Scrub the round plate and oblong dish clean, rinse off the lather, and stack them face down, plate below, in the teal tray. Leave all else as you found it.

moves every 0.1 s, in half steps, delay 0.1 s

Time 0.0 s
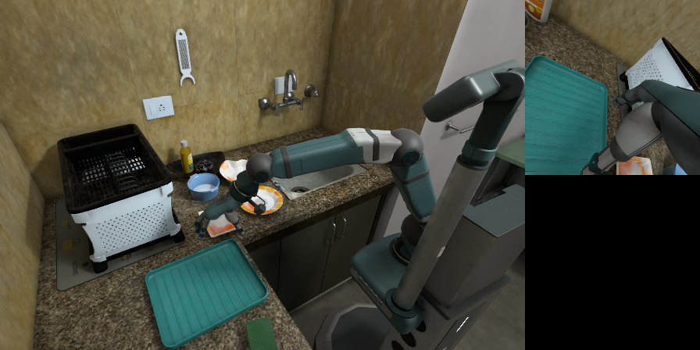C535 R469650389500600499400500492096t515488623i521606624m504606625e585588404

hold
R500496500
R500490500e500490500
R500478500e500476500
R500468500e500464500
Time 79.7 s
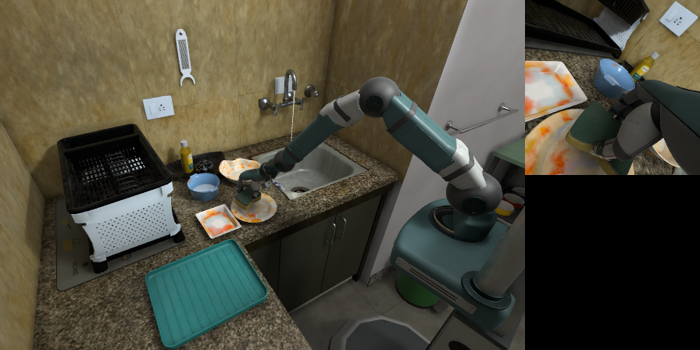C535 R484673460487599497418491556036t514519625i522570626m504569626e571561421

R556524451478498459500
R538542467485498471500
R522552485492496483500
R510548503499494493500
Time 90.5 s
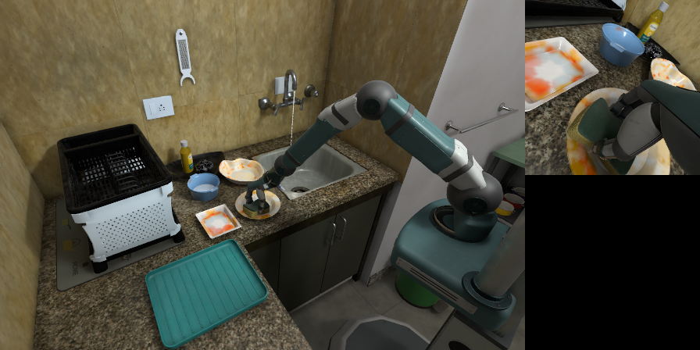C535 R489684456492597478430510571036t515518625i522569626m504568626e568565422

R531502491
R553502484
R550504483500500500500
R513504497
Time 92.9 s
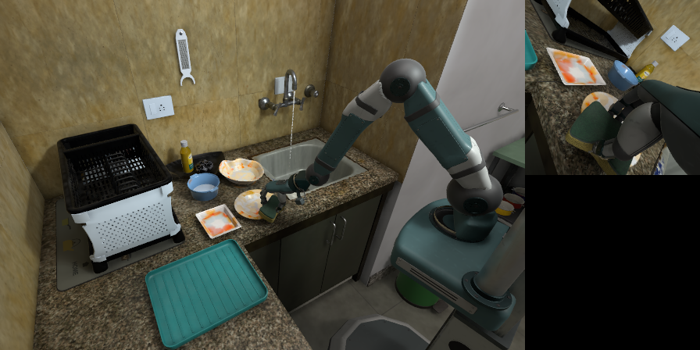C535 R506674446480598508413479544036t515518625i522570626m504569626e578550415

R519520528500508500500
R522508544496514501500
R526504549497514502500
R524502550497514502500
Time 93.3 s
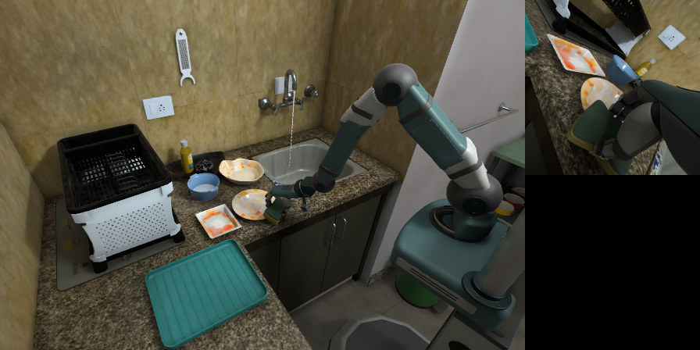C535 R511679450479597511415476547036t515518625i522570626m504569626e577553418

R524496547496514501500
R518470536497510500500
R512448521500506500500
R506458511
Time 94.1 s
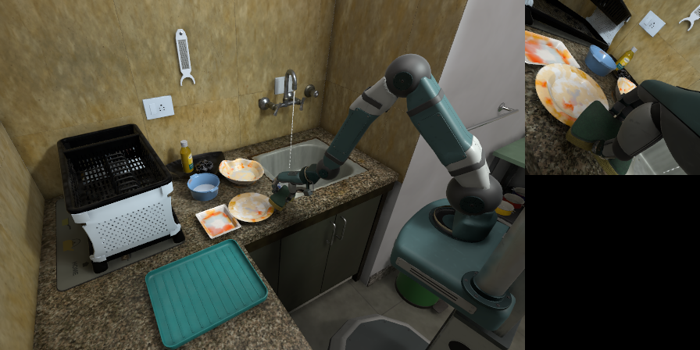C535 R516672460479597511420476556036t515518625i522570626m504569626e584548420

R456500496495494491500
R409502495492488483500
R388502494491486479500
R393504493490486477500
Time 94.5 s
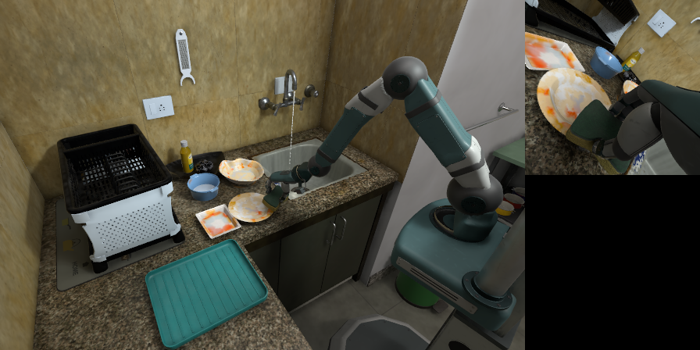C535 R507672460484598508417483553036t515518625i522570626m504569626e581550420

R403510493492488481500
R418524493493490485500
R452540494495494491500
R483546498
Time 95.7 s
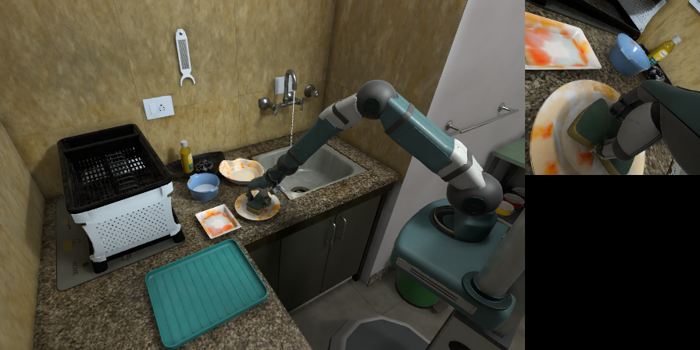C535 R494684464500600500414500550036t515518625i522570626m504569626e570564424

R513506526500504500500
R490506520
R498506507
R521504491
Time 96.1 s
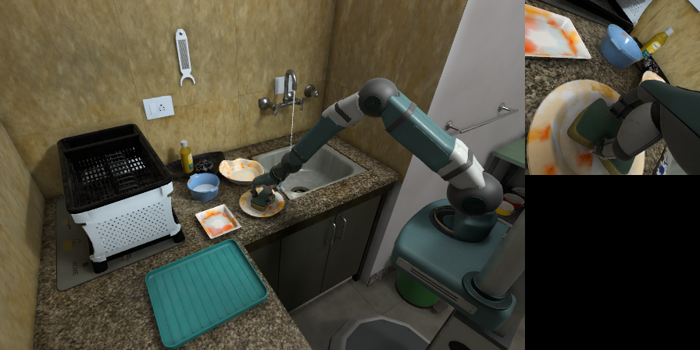C535 R496684468500600500415500553036t515518625i522570626m504569626e571564426

R536504482
R535504483
R509504495
R483506511499500498500
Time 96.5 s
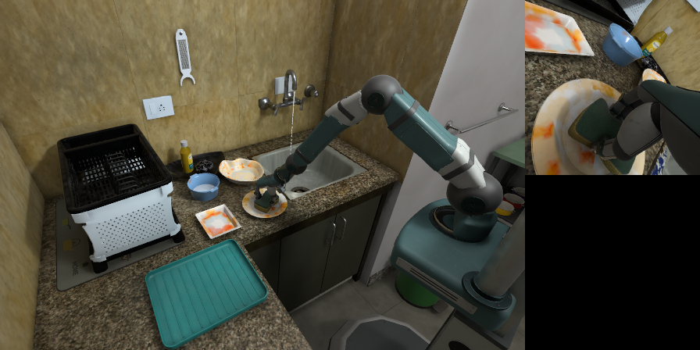C535 R501684466499600500415499553036t515519625i522570626m504569626e573561425

R469506519
R472504519
R494504505
R520504490
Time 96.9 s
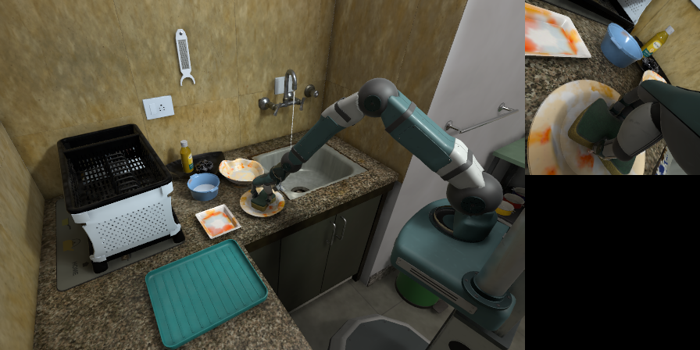C535 R497684469500600500415500553036t515518625i522569626m504569626e571564426

R535504480
R534504481
R509504495
R483506511
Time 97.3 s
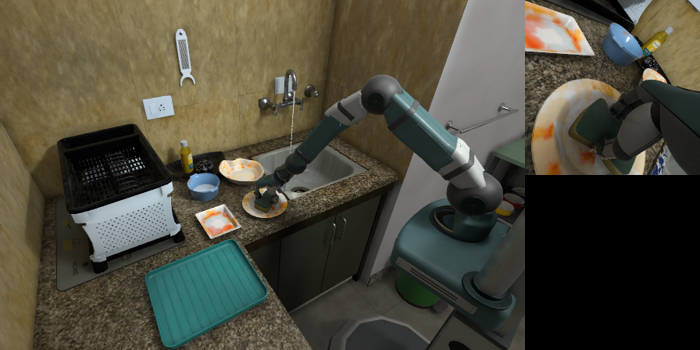C535 R501684466500600500415500553036t515519625i522570626m504569626e573561425

R469506519
R468504520
R480504513
hold
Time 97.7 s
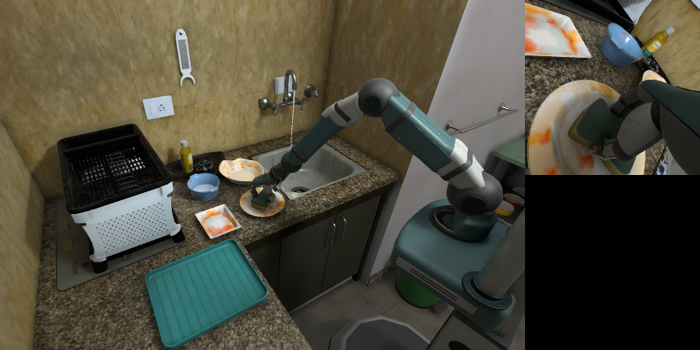C535 R496684469500600500415500553036t515518625i522569626m504569626e571564426

hold
hold
R515504493
R530504484
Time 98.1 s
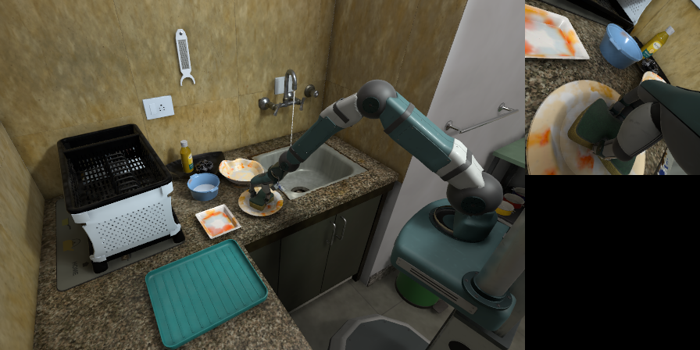C535 R495684469500600500415500553036t514518625i522569626m504569626e571565427

R538504480
R534504481
R509504495
R485506510
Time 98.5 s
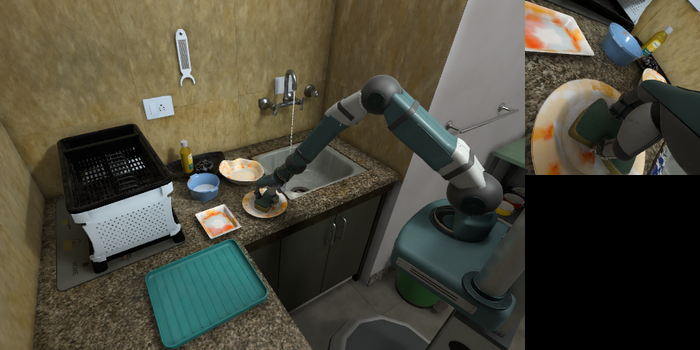C535 R501684466500600500415500553036t515518625i522570626m504569626e573561425

R469506519
R469504519
R494504505
R520504490
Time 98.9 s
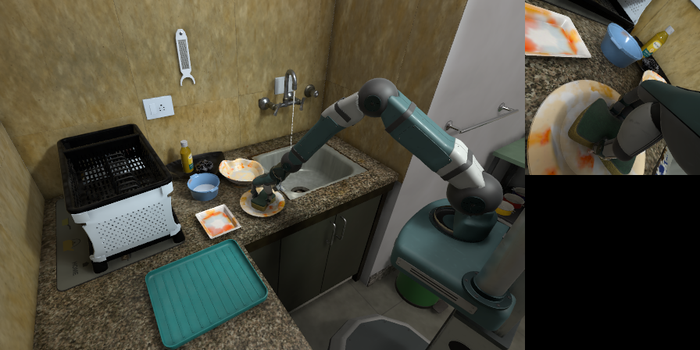C535 R496684469500600500415500553036t514518625i522569626m504569626e571564426

R535504480
R534504481
R509504495
R485506510
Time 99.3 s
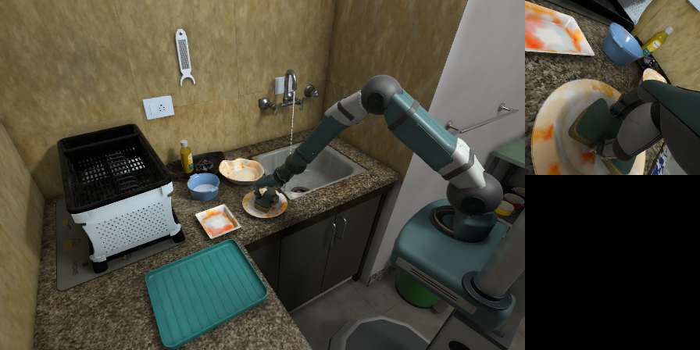C535 R501684466500600500415500553036t515519625i522570626m504569626e573561425

R469506519
R469504519
R494504505
R520504490
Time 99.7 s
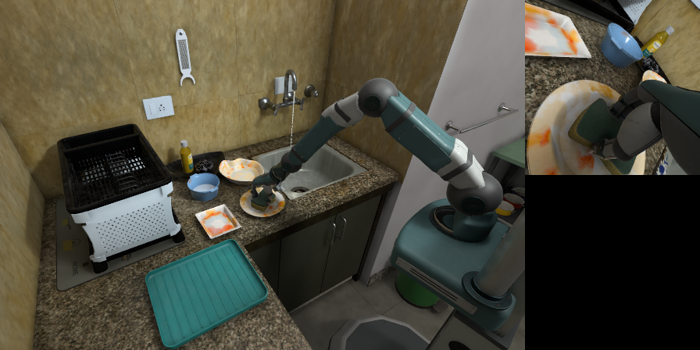C535 R496684469500600500415500553036t514518625i522569626m504569626e571564426

R536504482
R535504483
R509504495
R485506510
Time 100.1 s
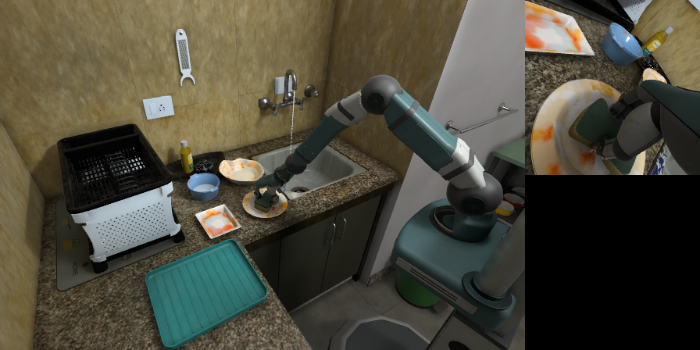C535 R501684466500600500415500553036t515519625i522570626m504569626e573561425

R469504519
R469504519
R494504505
R520504490
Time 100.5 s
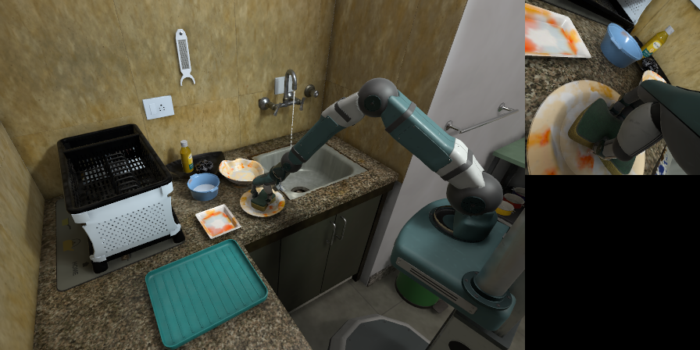C535 R496684469500600500415500553036t514518625i522569626m504569626e571564426

R535504480
R534504481
R509504495
R487498510
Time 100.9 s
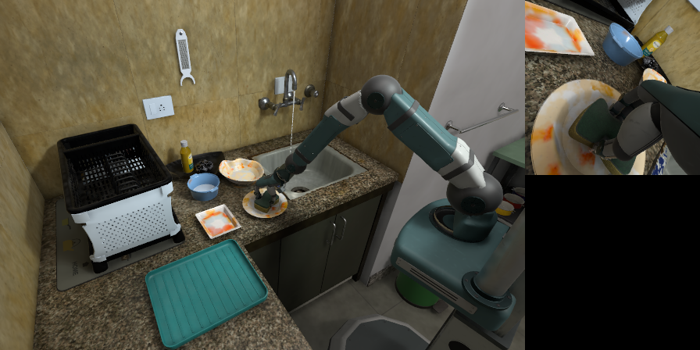C535 R501684466500600500415500553036t514519625i522570626m504569626e573561425

R483462511
R492428506
R501438502
R504474499
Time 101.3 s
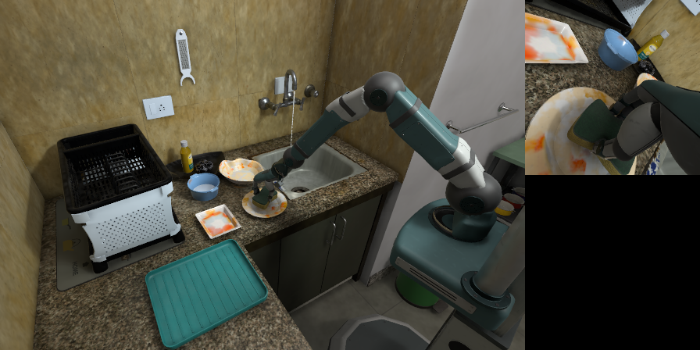C535 R499676467500600500415500553036t514518625i522570626m504569626e575558424

hold
hold
hold
hold
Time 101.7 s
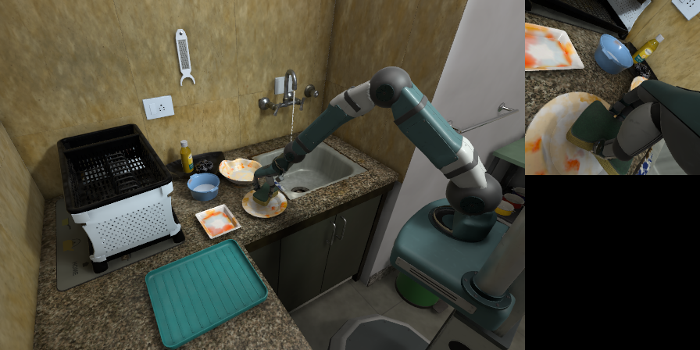C535 R499673467500600500415500553036t514518625i522570626m504569626e576556423

hold
R523504474484504480500
R544508450468508459500
R541522452470508462500
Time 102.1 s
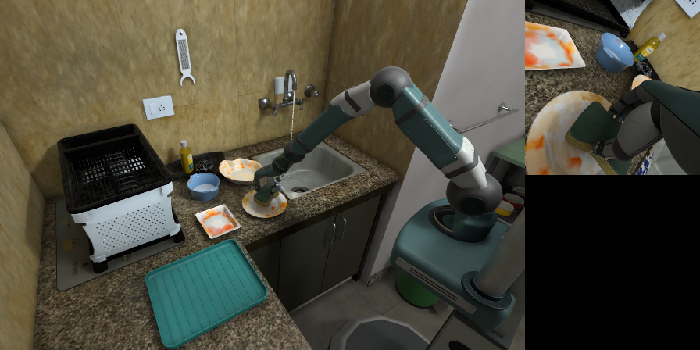C535 R501674465505600495416507554036t514518625i522570626m504569626e577556423

R526542469480506475500
R513554484489504486500
R509552498
R519534518499504498500
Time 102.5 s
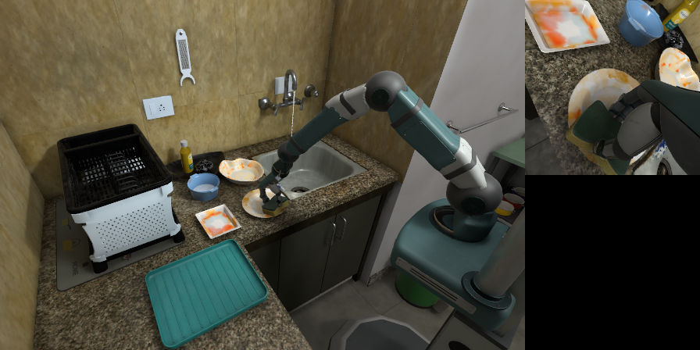C535 R508681457524595479423532555036t514518625i522570626m504569626e573559423

R528518532500508500500
R510514510500502500500
R483514475500494500500
R466512453500488500500
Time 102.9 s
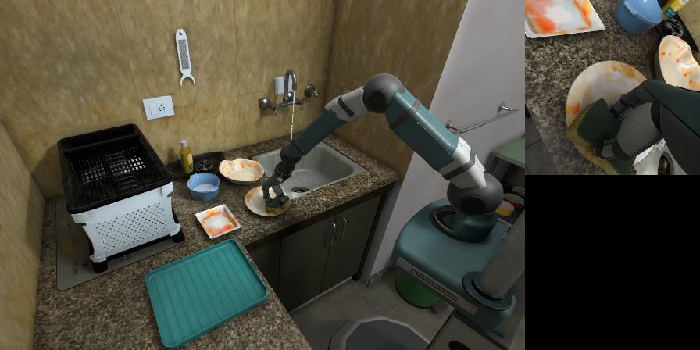C535 R511684460524595478424532557036t515516625i522567626m504568626e573561426

R466512453500488500500
R492512486500496500500
R523512523500506500500
R539512543500512500500
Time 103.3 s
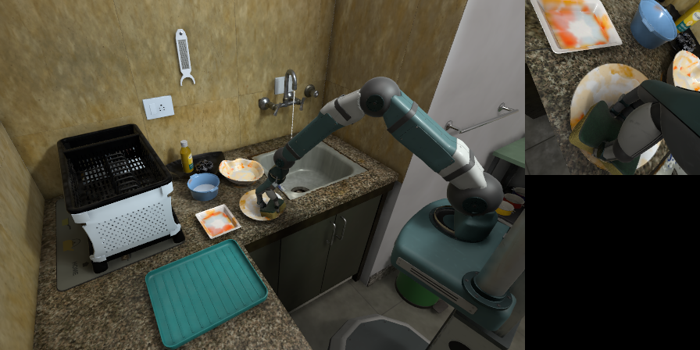C535 R506684454526595480421533552036t513516625i521566626m504568625e571562423

R540512545500512500500
R514512512500504500500
R483512475500494500500
R463512453500488500500
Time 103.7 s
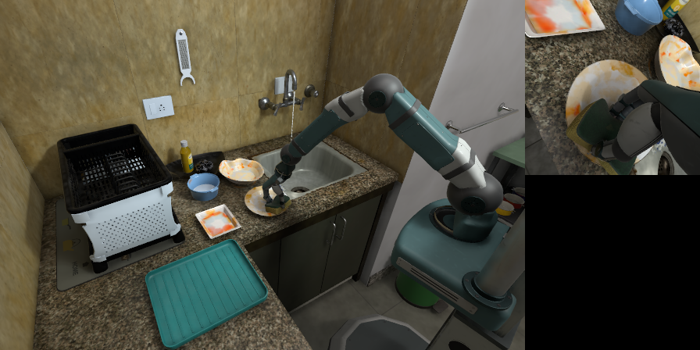C535 R511684460524595478424532557036t515516625i521567626m504568625e573561426

R464512454500488500500
R493512488500496500500
R523512523500506500500
R539512543500512500500
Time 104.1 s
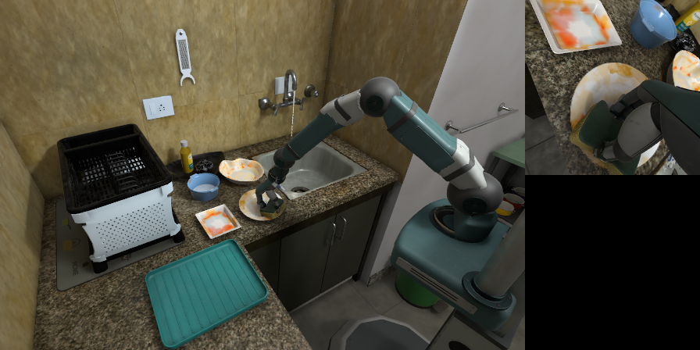C535 R506684454526595480421532552036t513516625i521566626m504567625e571562423

R542512543500512500500
R514512512500504500500
R483512475500494500500
R464512454500488500500
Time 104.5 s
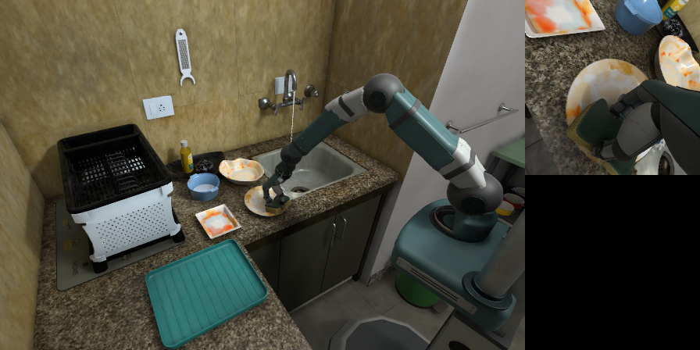C535 R511684460524595478424532557036t515516625i521566626m504567625e573561426

R464512454500488500500
R492512486500496500500
R523512523500506500500
R540512545499512498500
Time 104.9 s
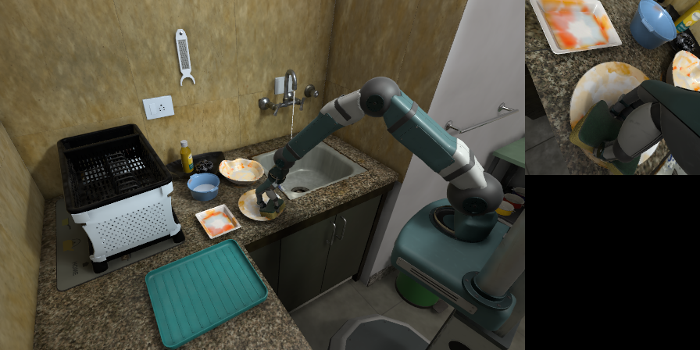C535 R505684454525595480421532552036t513516625i521566626m504567625e571562423

R540512545499512498500
R514512512500502500500
R483512475500492500500
R466512453500488500500
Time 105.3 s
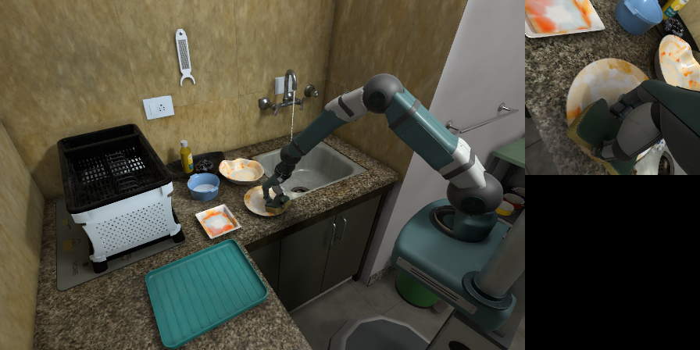C535 R511684460524595478424532557036t515516625i521566626m504567625e573561426

R464512454500490500500
R492512486500498500500
R522512521500506500500
R539512543500512500500
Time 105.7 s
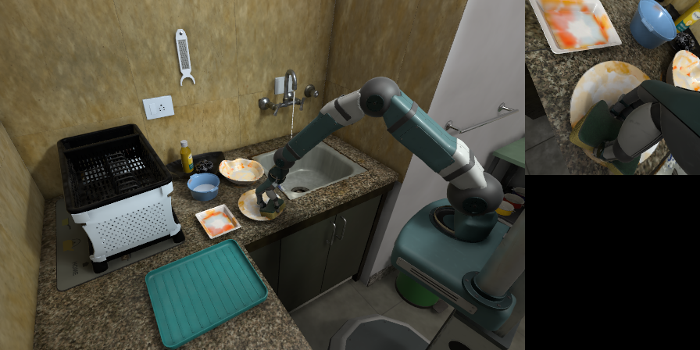C535 R505684454525595480421532552036t513516625i521566626m504567625e571562423

R542512546500512500500
R514512512500502500500
R482512474499492498500
R463512453499488498500
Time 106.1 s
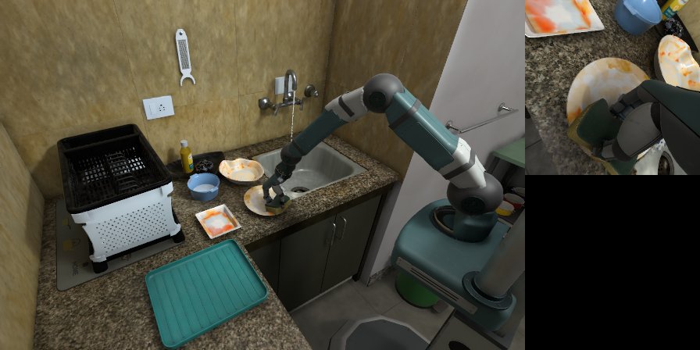C535 R511684461524595478424532557036t515516625i521566626m504567625e573561426

R464512454500488500500
R494512487500496500500
R520512519500506500500
R523512523
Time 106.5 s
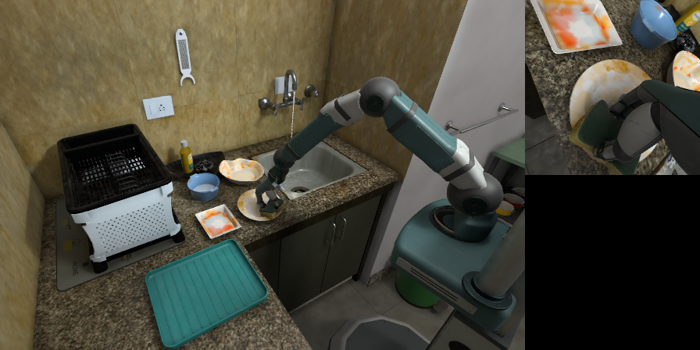C535 R505684454526595480421532552035t513516625i521566626m504567625e571562423

R514512512
hold
hold
R523512523500506500500
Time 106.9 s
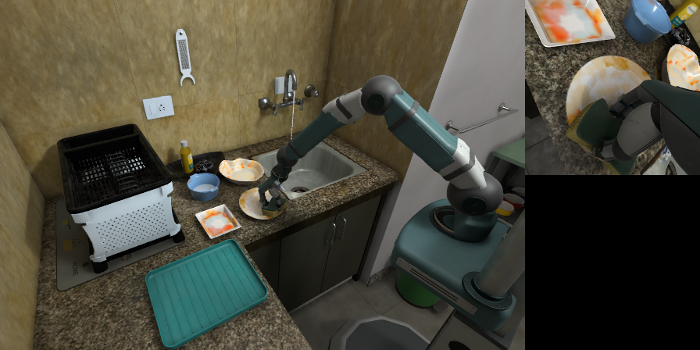C535 R508684457525595479422532554036t515516625i522566626m504567625e572561424

R534512537500510500500
R513512513499504498500
R483512475499494498500
R464512454500488500500
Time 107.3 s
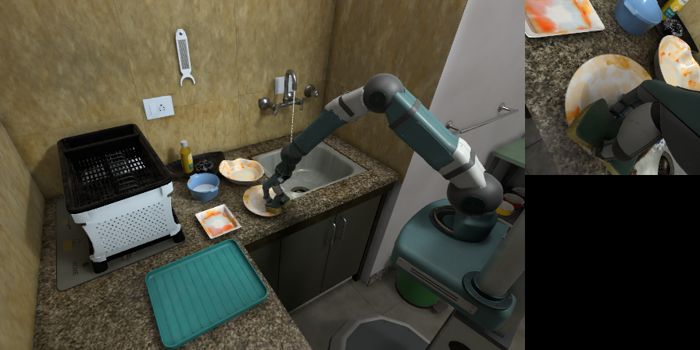C535 R511684460524595478424532557035t515516625i521566625m504567625e573561426

R464512454500488500500
R493512488500496500500
R523512523500506500500
R542512543500512500500
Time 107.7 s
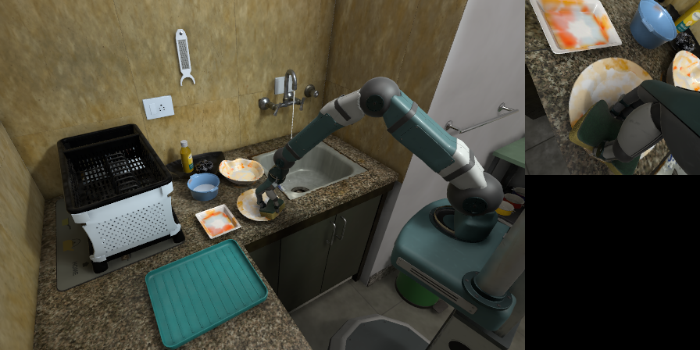C535 R505684454525595480421532552035t514516625i521566625m504567625e571562423

R542512543499512498500
R513512513499502498500
R481512476500492500500
R463512453500488500500
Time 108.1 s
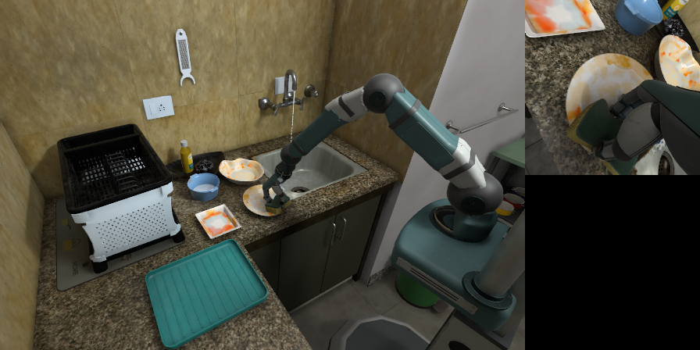C535 R511684460524595478424532557035t515516625i521565625m504567625e573561426

R466512453500490500500
R493512488499498498500
R523512523499506498500
R539512543500512500500
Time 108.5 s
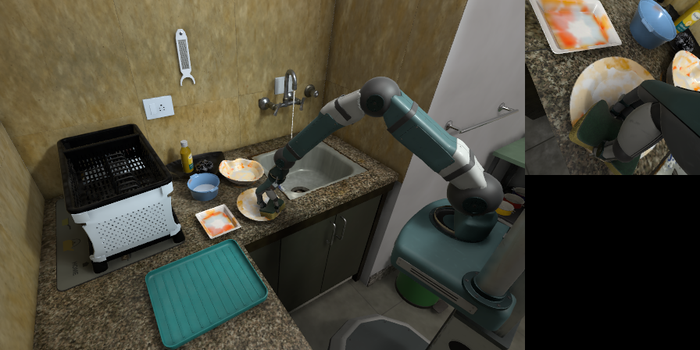C535 R506684454525595480421532552035t514516625i521565625m504567625e571562423

R542512543500512500500
R514512512500502500500
R483512475499492498500
R464512454499488498500
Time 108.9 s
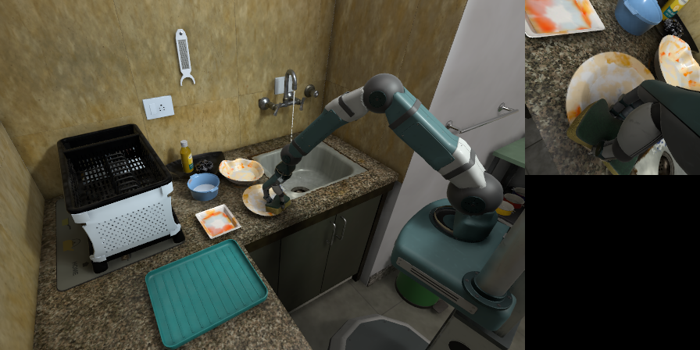C535 R511684460524595478424532557035t515516625i521565625m504566625e573561426

R464512454500488500500
R492510486500498500500
R522510521500506500500
R540512545499512498500
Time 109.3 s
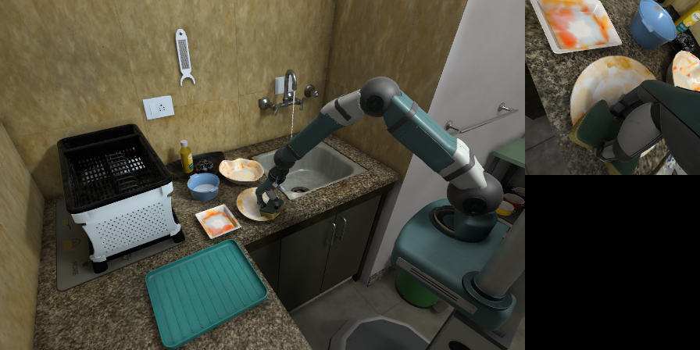C535 R505684454525595480421532552035t514516625i521565625m504566625e571562423

R540512545499512498500
R513512513500504500500
R483510475500492500500
R466510453499488498500
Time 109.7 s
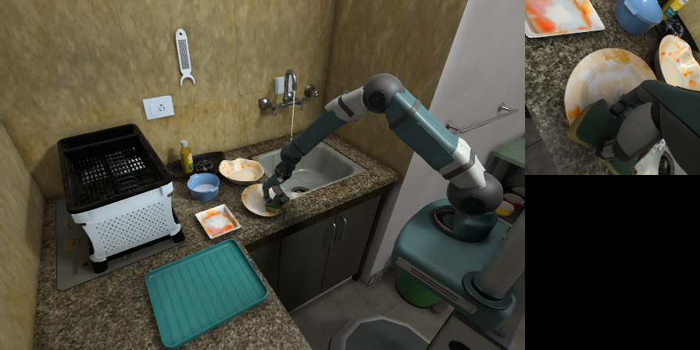C535 R511684460524595478424532557034t514516625i521565625m504566625e573561426

R464512454499488498500
R492510486500496500500
R523510523500506500500
R539510543500512500500
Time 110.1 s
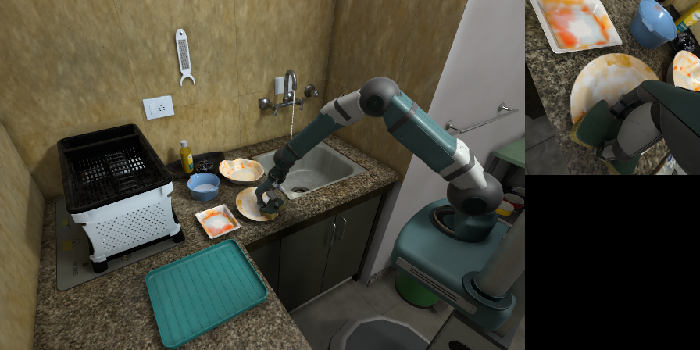C535 R506684454525595480421532552034t514516625i521565625m504566625e571562423

R540510545499512498500
R513510513499504498500
R481510476499494498500
R463510453500488500500
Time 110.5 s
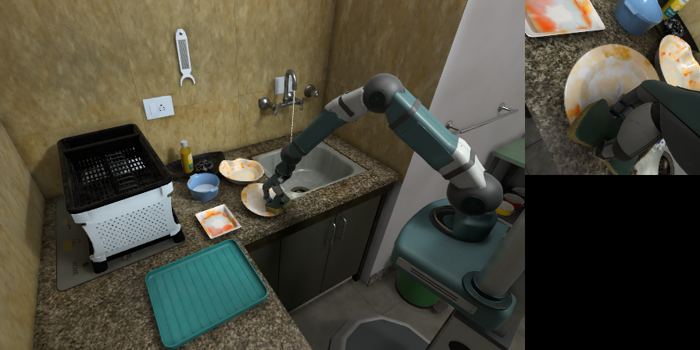C535 R511684460524595478424532557035t514516625i521565625m504567625e573561426

R464510454500488500500
R492510486499496498500
R523510523499506498500
R540510545500512500500
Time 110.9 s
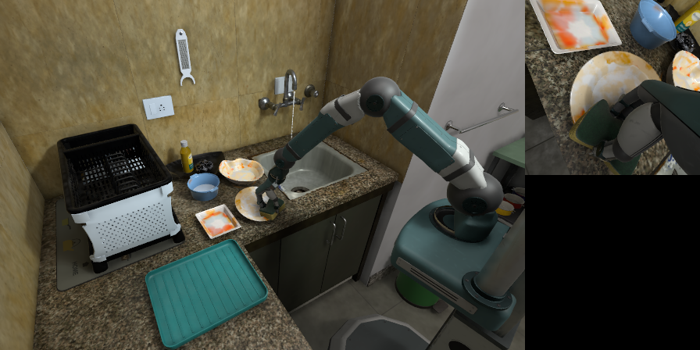C535 R505684454525595480421532552035t514516625i521566626m504566625e571562423

R540510545500512500500
R513510513499504498500
R483510475499494498500
R464510454499488498500
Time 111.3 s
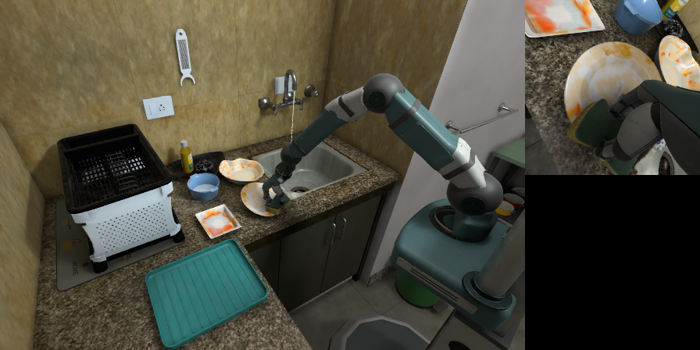C535 R511684460524595478424532557035t514516625i521566625m504567625e573561426

R464510454499488498500
R492510486500496500500
R522510521500506500500
R541510542499512498500
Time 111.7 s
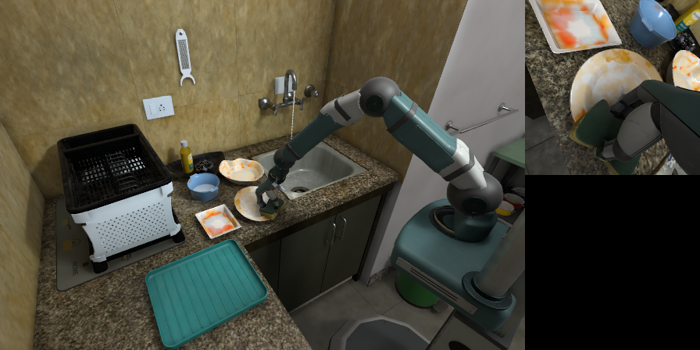C535 R506684454525595480421532552035t514516625i521566626m504566625e571562423

R539510543499512498500
R511508511499502498500
R481508476499492498500
R464508454500488500500
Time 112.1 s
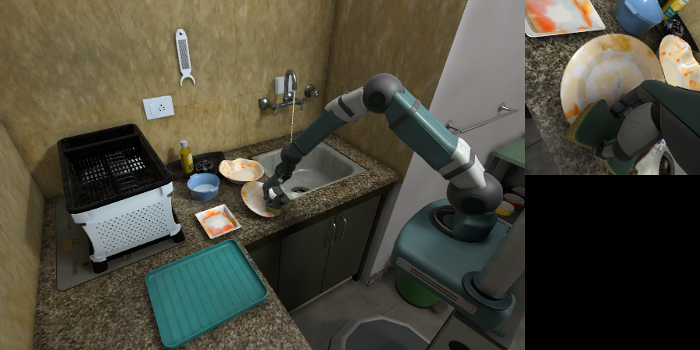C535 R511684460524595478424532557035t514516625i522566626m504566625e573561426

R464510454500490500500
R492510486499498498500
R519502518499506498500
R523466523
